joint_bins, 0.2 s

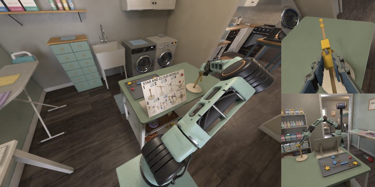R joints 87 53 37 70 -49 15 -159, 404 -743 1048, 46 -64 -61, -81 -58 0, 21. Torso joints 361. Base. Head -27 44. Camera -7 98 1501, 64 -33 -70, -45 -89 0

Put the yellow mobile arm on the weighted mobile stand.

128 128 127 128 128 127 128 14 128 128 128 128 128 128
